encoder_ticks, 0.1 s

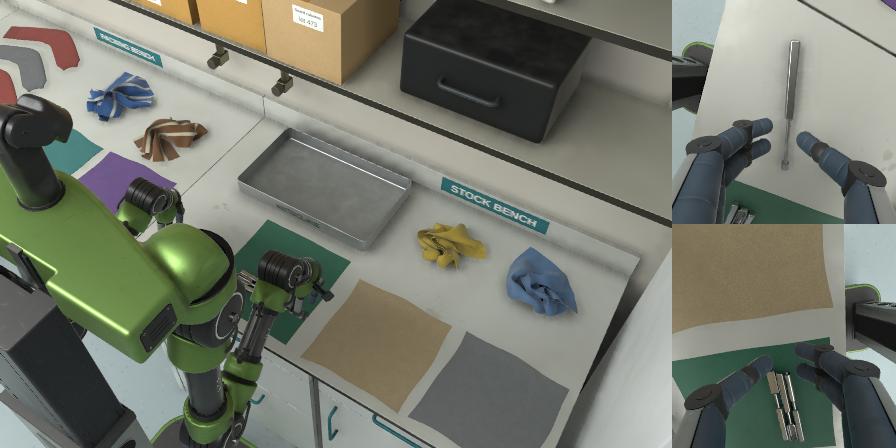R joints -7 -16 139 -8 -83 -170, 393 -197 98, 1 0 -100, -100 8 -1, 21, tips 0 -20 146, 12 19 147, -12 19 146. L joints -1 -15 132 -13 -80 -162, 407 240 62, -2 -1 -100, 94 34 -2, 24, tips 0 21 145, 12 -19 146, -12 -20 147. Torso joints 696. Base. Camera -282 -729 1437, 53 35 -77, 54 -84 -1
1969,1867,3628,1962,1102,113,21,0,-20,146,12,19,147,-12,19,146,2040,1879,3548,1902,1138,210,24,0,21,145,12,-19,146,-12,-20,147,696,0,0,2048

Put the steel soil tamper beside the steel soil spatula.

1968,1867,3627,1962,1102,113,22,0,-20,146,12,19,147,-12,19,146,2084,1875,3541,1915,1152,185,23,0,21,145,12,-20,146,-12,-19,147,696,0,0,2048
